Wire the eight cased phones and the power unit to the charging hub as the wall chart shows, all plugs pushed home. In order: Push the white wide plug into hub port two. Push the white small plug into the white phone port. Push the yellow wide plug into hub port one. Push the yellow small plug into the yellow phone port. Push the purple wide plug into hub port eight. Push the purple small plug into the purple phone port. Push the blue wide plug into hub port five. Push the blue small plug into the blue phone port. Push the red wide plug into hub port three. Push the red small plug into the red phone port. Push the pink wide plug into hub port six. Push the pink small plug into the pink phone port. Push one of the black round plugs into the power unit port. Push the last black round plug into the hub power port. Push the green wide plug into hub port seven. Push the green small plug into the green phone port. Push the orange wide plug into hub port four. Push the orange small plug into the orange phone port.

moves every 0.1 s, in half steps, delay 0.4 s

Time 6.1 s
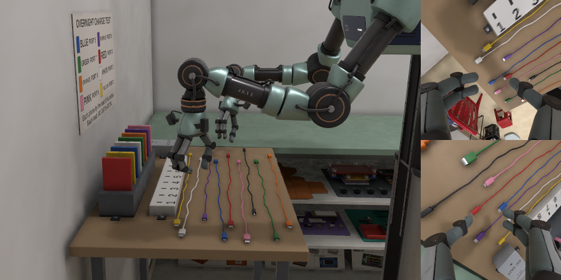C516 R514614663488590458449458425050t500460646i512527647m488527647e601553678 L490596518500600499566500575047t500538638i512474631m488474631e569554518

R460462416484504496500t500512496i500489497m500489497 L492526482502528501500t500494500
R463454413484500496500t500503499i500499499m500499499 L493544480502526501500i500501499m500501499
R467450414484498496500t500511497i500495498m500495498 L493558480500526500500t500493498i500504498m500504498
R466450416484498496500t500500502i500505502m500505502 L492564482499526502500t500500499i500501500m500501500
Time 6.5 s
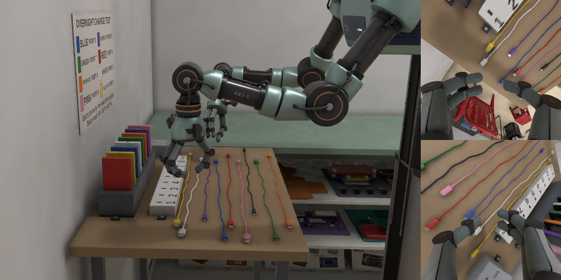C516 R502608644488583446444449435026t500475646i512519647m488519647e590556667 L488598514500600499582500557030t500527629i512480631m488480631e567553515

R467452419484498496500i500504501m500504501 L494568483501524503500t500497498i500503499m500503499
R469452419487498495500 L494566483502524501500t500500501i500498501m500498501
R474460434489500496500 L495550485500520500500
R480470452490500498500 L497536490499514502500
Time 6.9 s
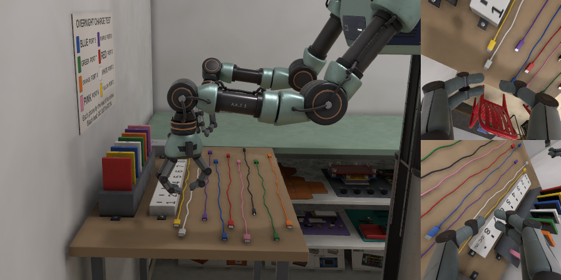C516 R494598625490576436442443441013t500484643i512513645m488513645e580556656 L485609510501600500592499539021t500520629i512483630m488483630e565551512

R492484476 L500518496499508502500
hold
hold
hold
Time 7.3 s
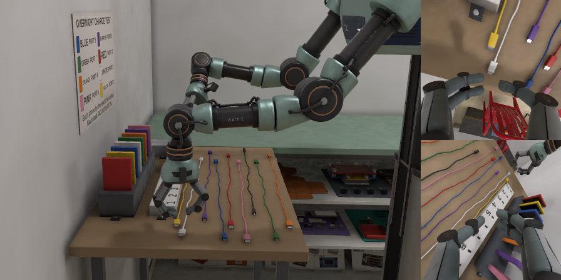C516 R487589610493570429441440446019t500481646i512517646m488517646e571553647 L483622507501600500597499524021t500520629i512482630m488482630e562549511

L504498501
hold
hold
hold
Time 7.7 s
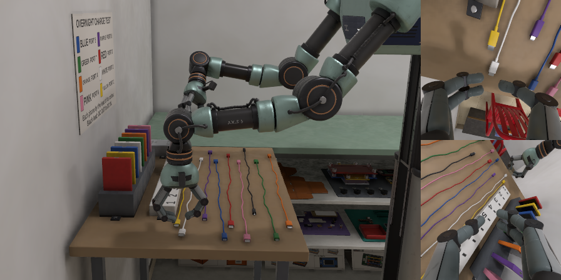C516 R486588608493569428441439447020t500481646i512518646m488518646e570553645 L483624506500600500598500521022t500520629i512481630m488481630e561549510

hold
hold
R504496500 L504496500
R506496500 L504494500
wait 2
L502498501
hold
